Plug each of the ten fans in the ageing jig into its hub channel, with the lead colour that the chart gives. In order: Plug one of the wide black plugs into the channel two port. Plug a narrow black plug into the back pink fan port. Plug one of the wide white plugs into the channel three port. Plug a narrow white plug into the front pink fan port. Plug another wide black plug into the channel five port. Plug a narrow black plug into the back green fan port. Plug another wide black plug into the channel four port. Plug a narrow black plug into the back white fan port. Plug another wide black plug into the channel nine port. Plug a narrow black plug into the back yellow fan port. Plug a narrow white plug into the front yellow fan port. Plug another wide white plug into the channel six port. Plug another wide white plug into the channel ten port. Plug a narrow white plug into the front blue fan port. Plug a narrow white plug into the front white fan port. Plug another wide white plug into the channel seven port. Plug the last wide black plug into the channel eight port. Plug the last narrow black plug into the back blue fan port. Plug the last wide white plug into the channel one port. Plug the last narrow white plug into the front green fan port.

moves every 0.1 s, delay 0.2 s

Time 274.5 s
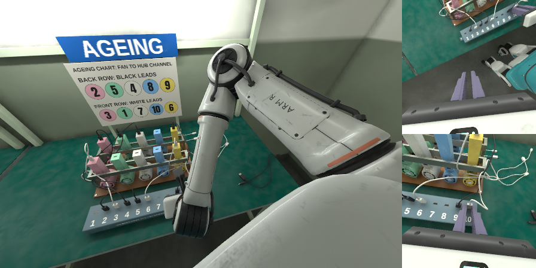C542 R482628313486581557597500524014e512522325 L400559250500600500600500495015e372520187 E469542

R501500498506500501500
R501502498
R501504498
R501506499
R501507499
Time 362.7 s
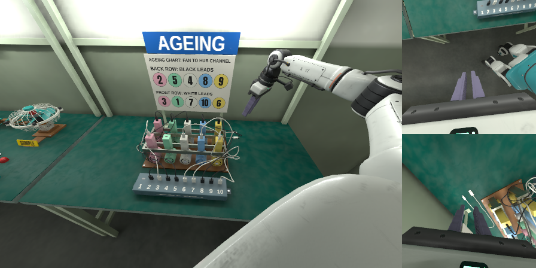C542 R554597399479597515435498424028e598535320 L400558250500600500600500495015e372520187 E469542

R490534501503472504500
R491534501502481502500e483510509
R492532501501490501500
R494525501501496500500
R497518500
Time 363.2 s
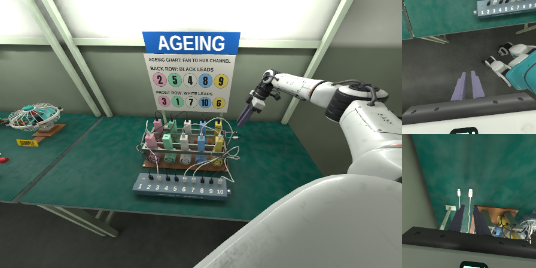C542 R549616400466594502490499401028e588541326 L400558250500600500600500495015e372520187 E469542

R499509500
R499503500
hold
hold
hold
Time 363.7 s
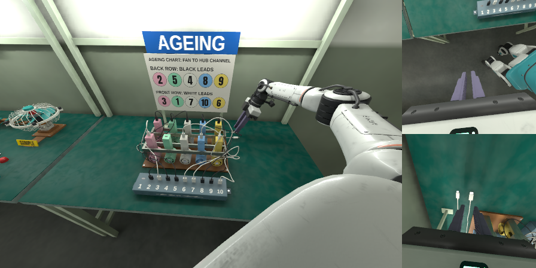C542 R547624401466594502493500400028e585544328 L400558250500600500600500495015e372520187 E469542

R500507499500499500500
R499516498500497500500
R498524498500496500500
R498528498500496500500
R499525498500497500500
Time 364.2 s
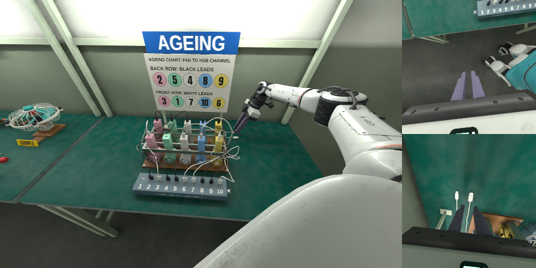C542 R546627400466594501496499400028e584546328 L400558250500600500600500495015e372520187 E469542

R500519499
R500511500
R500505500
R500503500
hold
